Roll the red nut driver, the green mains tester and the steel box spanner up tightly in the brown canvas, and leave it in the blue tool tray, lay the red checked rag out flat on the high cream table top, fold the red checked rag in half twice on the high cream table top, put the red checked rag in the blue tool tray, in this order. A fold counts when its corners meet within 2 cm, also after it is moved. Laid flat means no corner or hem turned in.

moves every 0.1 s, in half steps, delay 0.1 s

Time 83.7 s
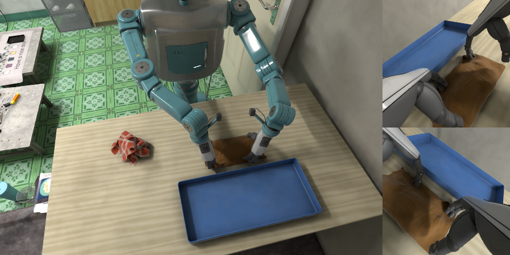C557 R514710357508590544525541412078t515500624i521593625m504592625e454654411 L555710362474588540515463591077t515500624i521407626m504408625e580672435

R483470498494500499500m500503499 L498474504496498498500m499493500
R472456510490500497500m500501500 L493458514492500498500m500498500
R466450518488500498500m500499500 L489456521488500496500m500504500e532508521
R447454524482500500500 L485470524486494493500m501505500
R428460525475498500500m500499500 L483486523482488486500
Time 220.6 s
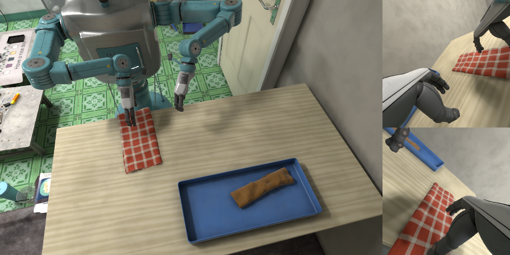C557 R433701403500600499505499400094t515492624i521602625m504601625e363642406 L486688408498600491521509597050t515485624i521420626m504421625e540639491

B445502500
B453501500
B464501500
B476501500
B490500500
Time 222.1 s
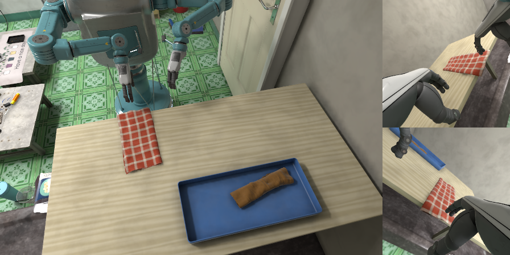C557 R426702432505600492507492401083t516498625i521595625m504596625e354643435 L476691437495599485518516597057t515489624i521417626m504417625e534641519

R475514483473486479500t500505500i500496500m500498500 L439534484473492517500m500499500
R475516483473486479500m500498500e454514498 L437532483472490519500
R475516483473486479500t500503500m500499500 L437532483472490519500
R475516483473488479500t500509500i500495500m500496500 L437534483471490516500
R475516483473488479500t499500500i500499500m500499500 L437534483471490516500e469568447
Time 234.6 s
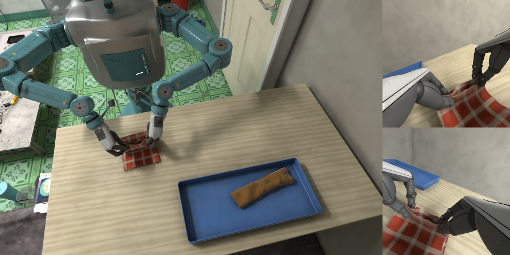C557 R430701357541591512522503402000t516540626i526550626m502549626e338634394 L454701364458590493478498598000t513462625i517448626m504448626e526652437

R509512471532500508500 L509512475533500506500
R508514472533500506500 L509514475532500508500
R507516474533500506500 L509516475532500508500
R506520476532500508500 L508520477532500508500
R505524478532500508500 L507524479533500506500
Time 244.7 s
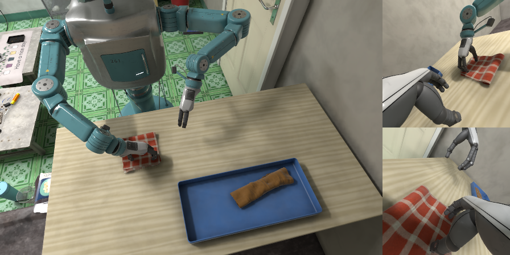C557 R446714354501600500599499515070t515504625i521589626m504589625e369655392 L488691388482598494511508599062t515492624i521415626m504415625e547642471

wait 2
Rt500501500
Rm500501501
R500504500
R500506500
R498506499499502502500t501501500
R491506495499514502500
R483506489499526502500
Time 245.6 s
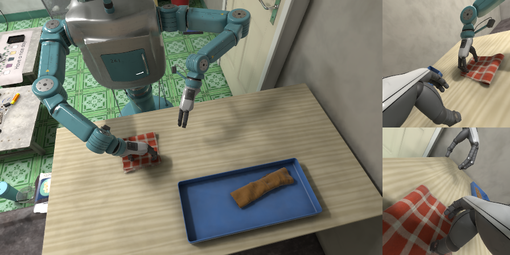C557 R446714354501600500599499514070t515504624i521589626m504589625e368656392 L488691388482598494511508599062t515492624i521415626m504415625e547642471

R476506485502534501500
R474506484502538501500
R474508484501540503500m500498501
R473508486499540502500t500499500
R473508488499540502500
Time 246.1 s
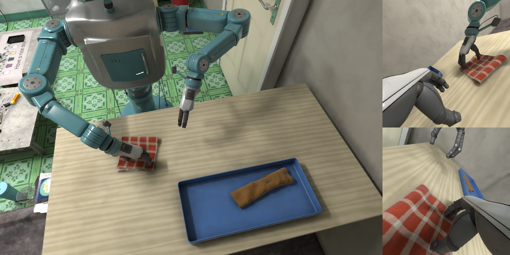C557 R441714350501600500599499483070t515505624i521589626m505591626e359652391 L488691388482598494511508599062t515492624i521415626m504415625e547642471

R472508490502540501500m499497500
R471508491502540501500
R470508493501540503500t500499500m499497500
R470508498501538503500
R470508498502538501500t500498500
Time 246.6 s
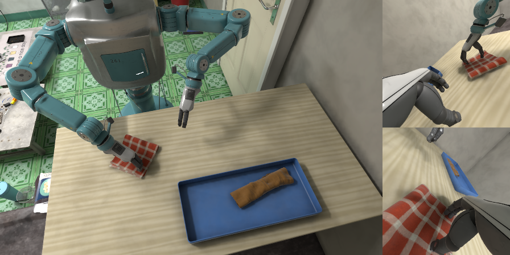C557 R434714348501600499587499450069t515505624i521589626m504590625e352644391 L488691388482598494511508599062t515492624i521415626m504415625e547642471

R469508499502540501500m499498500
R470508502502540501500m499498500
R469508504501540503500
R469508504501540503500
R469508507502540501500
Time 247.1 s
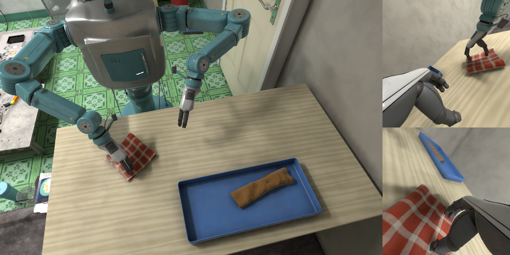C557 R427715348500600499565499424070t515504624i521589626m504589625e349637392 L488691388482598494511508599062t515492624i521415626m504415625e547642471

R470508509502540501500t499499500
R472508510502540501500
R473508513502540501500m500499501
R474508516502540501500
R473508517502540501500
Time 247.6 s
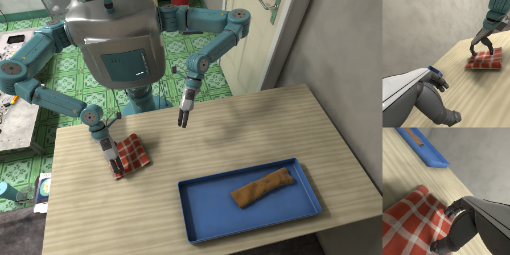C557 R421714351500600499536499407070t514504624i521589626m504589625e346637392 L488691388482598494511508599062t515492624i521415626m504415625e547642471

R475510521502540501500m500499500
R476510528502538501500t501499499
R476508542502528501500
R477508553502516501500
R479508561502508501500t500499500
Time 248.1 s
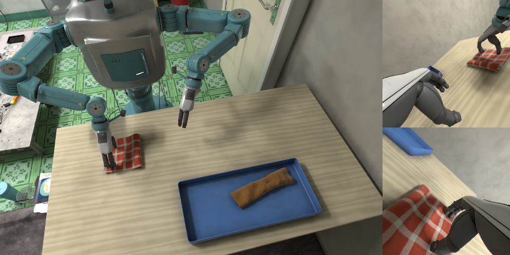C557 R415715358500600498507498400070t515504624i521589626m504590625e346638392 L488691388482598494511508599062t515492624i521415626m504415625e547642471

R482508565m500498501
R483508566
R483508566
R483508568t500499501m501496500
R483508568
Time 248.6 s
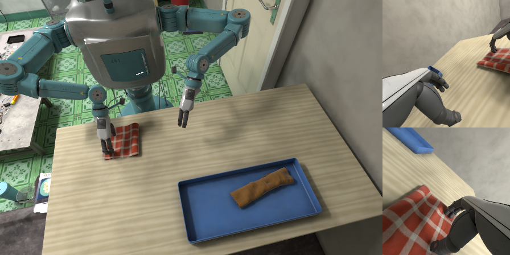C557 R411715374500600498505498400071t515504624i521589626m504591626e342638392 L488691388482598494511508599062t515492624i521415626m504415625e547642471

R484508569
R484510569
R483508566
R487506559
R492492537m499498501
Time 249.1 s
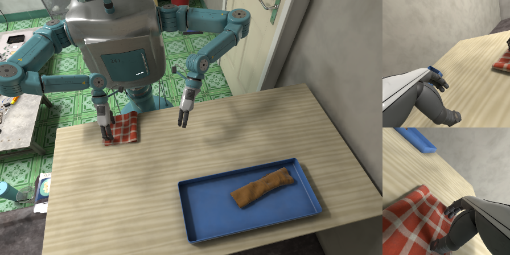C557 R407714390500600499505499400069t516505625i521589626m505589625e341640392 L488691388482598494511508599062t515492624i521415626m504415625e547642471

R498478512t499498500
R501460494m499499500
R503452490t500500499m500502500
R502454492
R502462492t500501500m500502500
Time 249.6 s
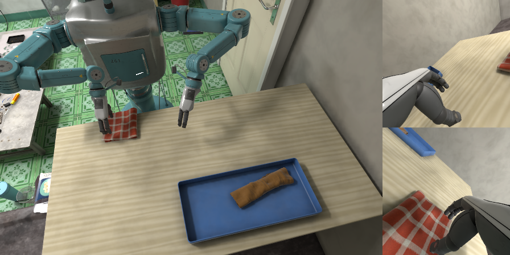C557 R407706392500600499505499400070t515504624i521589626m504588626e340636393 L488691388482598494511508599062t515492624i521415626m504415625e547642471

R500478496m500501499
R501492498
hold
hold
hold
B496499500
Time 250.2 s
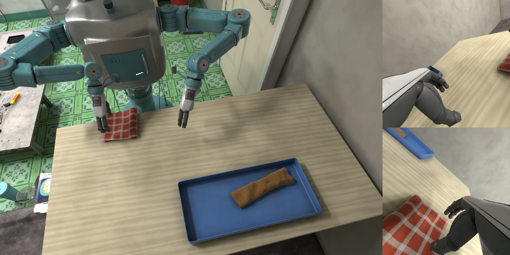C557 R407702391500600499505499400070t515504625i521589626m504589625e339633394 L488691388482598494511508599062t515492624i521415626m504415625e547642471

B487495500
B474490499
B461485499
B452482499
B446480499
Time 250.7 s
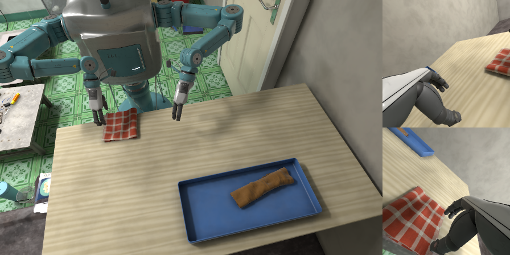C557 R399702402500600499504499400070t515504625i521589626m504589625e333633403 L481691399482598494511508599062t515492624i521415626m504415625e541642480

B444479499
B446479499
B452482499
B461485499
B473490500
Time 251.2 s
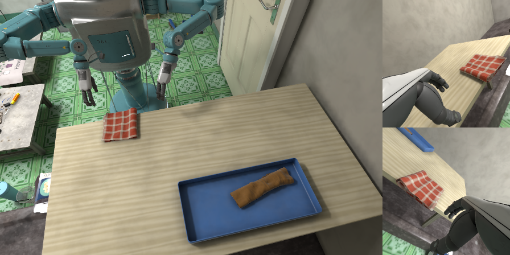C557 R382702428500600499504499400070t515504625i521589626m504589625e316633430 L463691425482598494512509599062t515492624i521415626m504415625e524642505

B487495500
hold
hold
hold
hold
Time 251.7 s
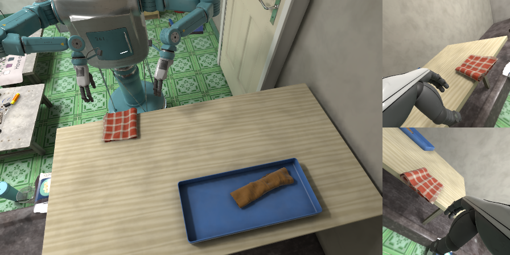C557 R379703432500600499504499400070t515504625i521589626m504589625e311633436 L461691429482598494512508599062t515492624i521415626m504415625e520642512

hold
hold
R509504491490496493500t500502500i500498500m500497501 L481512497490496502500
R519508485481490485500t500504500i500496500m500496501 L463522494479494505500
R523512483474486480500m500496500 L449528494475492509500
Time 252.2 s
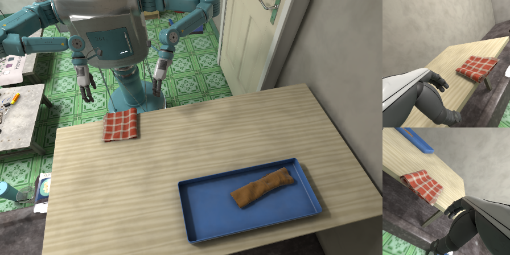C557 R381703431505600493507492401066t515506625i521587626m504587626e311635436 L457693428481597487509515598062t515492624i521415626m504415625e519644511

R526512480473486479500i500499500m500499500 L449528494472492510500
R526514480473488479500t500508500i500495500m500497499 L447528493472492510500
R526514480473486479500t500500499i500500499m500499500e499530497 L448528491471492507500
R526514480473486479500t500499500i500501500m500501500e499532497 L448530491471490507500
R526514480473486479500i500502500m500501500e501534498 L448528491470490509500
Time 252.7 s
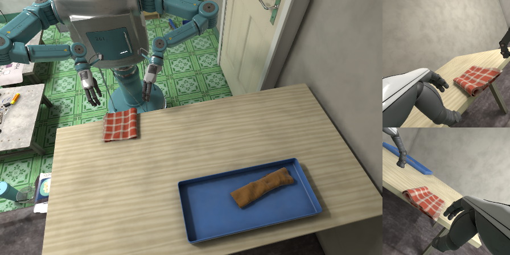C557 R388706425523593473515469406059t515510624i521584625m504584625e311642435 L445700426476590465501536593062t515492624i521415626m504415625e518653506

R526514480473486479500 L447528493472492510500
R527514478471486478500 L448528491470492509500
R525514477472486476500e493554505 L448530491471492507500e460572468
R525514477473486479500e486562509 L448530491471492507500e455570470
R525514479474488480500e485564512 L448528491473492508500e452570475
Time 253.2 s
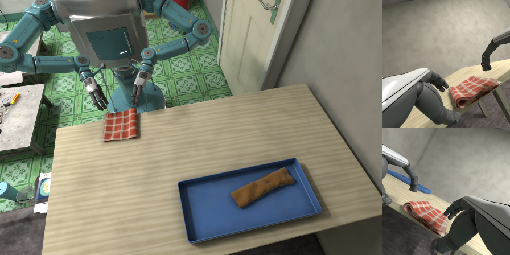C557 R396709419544578456517444419062t515508625i521585625m504585625e310652435 L431707423473577442491558581062t515492624i521415626m504415625e510671498

R523512483476488481500e488560514 L454526494476492508500e453564482
R515506490484492487500e490538511 L472516497484494505500
R505502496e495514504 L489506499
hold
hold
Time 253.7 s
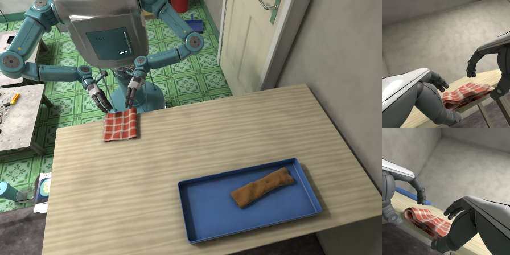C557 R400711416555566449516432429062t515508625i521585625m504585625e308664438 L423711421472566430484568571062t515492624i521415626m504415625e501683494

hold
hold
L501500498
R501500498
L501500498
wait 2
R502512492498500499500 L504512488498500499500
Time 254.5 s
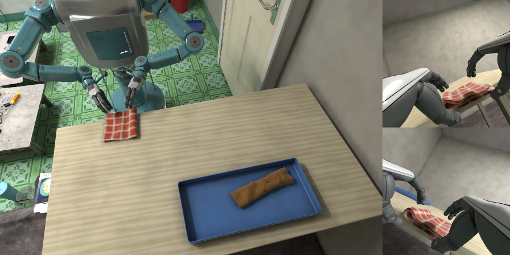C557 R400711416555566449516432429062t515508625i521585625m504585625e308664438 L423711421472566430484568571062t515492624i521415626m504415625e501683494

R502526483496500500500 L507524479496500498500
R503534481496500500500e501528507 L506532476496502500500
R501532485496500500500e496534512 L506530480496502500500
R501526489e497528510 L504528488
R499524493498500499500e502520505 L503524495
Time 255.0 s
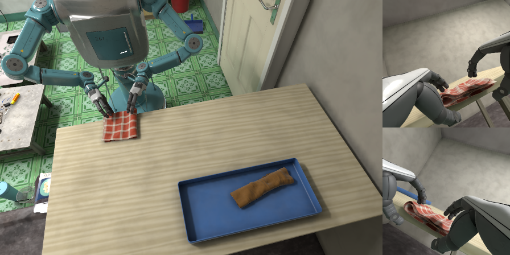C557 R400716412555565447516430431062t515508625i521585625m504585625e308669439 L425716416472565429485570570062t515492624i521415626m504415625e500685494

R501522498 L501522498
R500522500 L500522500
R499514502 L498514504
R498506504 L498506508
R497504505 L497500510
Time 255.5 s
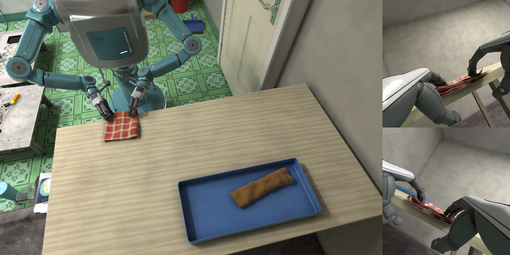C557 R400721411555564446515429431063t515508625i521585625m504587625e309673440 L425722416472564429485571569062t515492624i521415626m504414625e499688495

R500500504 L498498508
R502492501500500500500m500497500 L499490502498498499500
R503482495498500499500t500502500i500497500 L500482496496498500500t500496500i500502500m500503500
R503482481494500499500t500508500i500492500m500492500 L503482481492500498500t500490500i500508500m500508500e499490488
R506488471492500498500t500511500i500488500m500488500 L506488471490500497500t500487500i500511500m500512500
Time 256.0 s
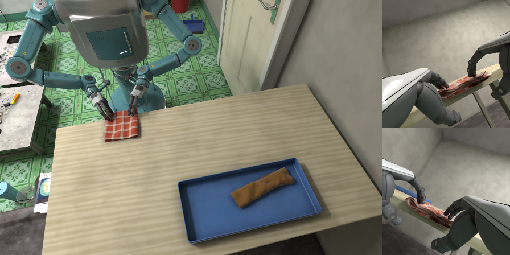C557 R400719411555563446515428432060t515509625i521584625m504585625e308672440 L425719417473563427485572568059t515490624i521416626m504416625e499687495

R507494470490500497500t500510500i500488500m500488500e512496495 L507494470492500498500t500489500i500512500m500512500
R506494476490500497500t500510500i500495500m500489500 L507494474492500498500t500498500i500501500m500504500
R503490486492500498500t500503500i500495500m500495500 L503490486492500498500t500496499i500504499m500501500
R502488496494500499500t500503500m500496500 L500490496494500499500t500501500i500504500m500502500
R499488502t500503499m500499500 L499488502t500501500m500505500
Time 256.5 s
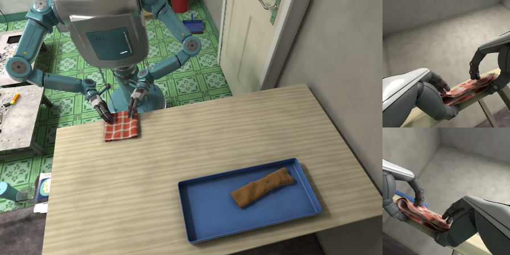C557 R402717405556558441514423437035t515521625i521571626m504570625e310672439 L426717411474558423486577563039t515480624i521426625m504427625e498687493

R498490504t500509498i500496499m500497499 L500490504i500503500
R498490504502500501500i500496499 L500490504t500492499i500504499m500501500
R501492503504500500500t500506499 L500492504502500501500t501490499i500504499m500500499
R501496503i500498500m500498500 Lt501490499i500504499m500501499
R498498504t500498501i500503501m500502501 L498498504502500501500t500500501i500498501m500501501
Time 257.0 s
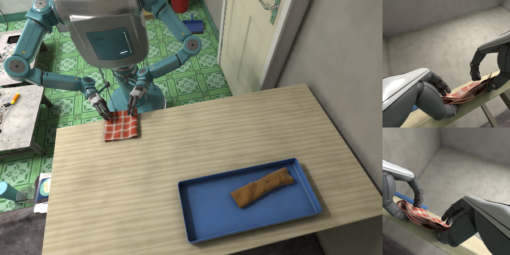C557 R402715406556558441514423437024t515527623i521566625m504567624e309670439 L426715412474558423486577562028t515475624i521434625m504431625e498686493

R498500504t500496501m500502501 Lt500498500i500501500m500501500
Rt500497501 L499502502t499502501i500497501m500500501
R501502503
hold
hold
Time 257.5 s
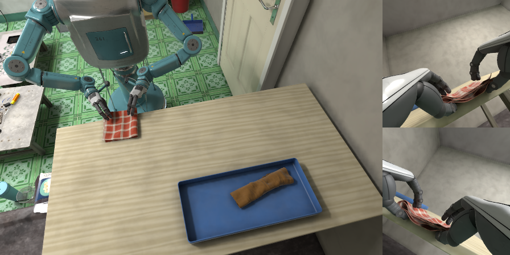C557 R401714407557558442514423437028t515525624i521568626m504568625e308671439 L425715412474558423486577563027t515474625i521432625m504431625e498686493

hold
Rt500506500i500494500m500495500 L501500503t500494500i500506500m500506500
R499500502 L500498504
R498500504t500506500i500494500m500495500 Lt500494500i500506500m500506500
R498500504t500505500i500494500m500495500 L498500504t500494500i500506500m500506500
R500500504t500505500i500494500m500495500 Lt500495500i500506500m500506500
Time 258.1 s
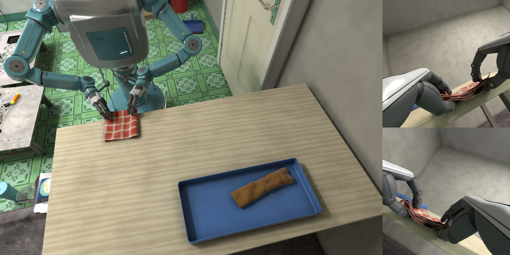C557 R401714407557558442514423437016t515531625i521562626m504563625e308671439 L425714413474558423486577563016t515468625i521438626m504438626e499686494

R500500504t500505500i500494500m500495500 L500500504t500495500i500507500m500506500
R500502504t500505500i500493500m500495500 L500502504t500494499i500507499m500506499
R498504504t500505500i500493500m500495500 L500504504t500494499i500507499m500506499
R498504504t500505500i500493499m500494500 L498504504t500494499i500506499m500506499
R499504502t500506500i500492498m500494500 Lt500496500i500506499m500506500
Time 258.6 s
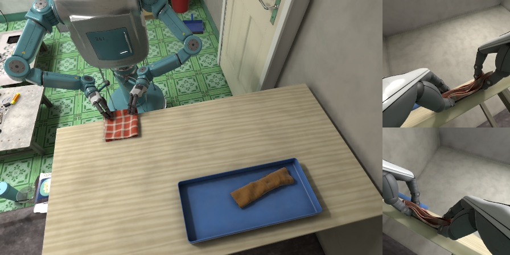C557 R401715409557558442514423437003t516536625i522554627m504556626e308671440 L425715414474558423486577563002t515463625i522446626m504446626e499687494

Rt500504499m500493499 L499502502t500499499i500507498m500506499
Ri499496499m500492499 Lt500496499i499505499m500505499
Rt500514496i498492497m500494497 Lt500487496i498507497m501504497
Rt501522493i498487495m501492495 Lt501479493i498511495m501506496
Rt502528490i498484493m501491494 Lt502474490i498515493m501508495
hold
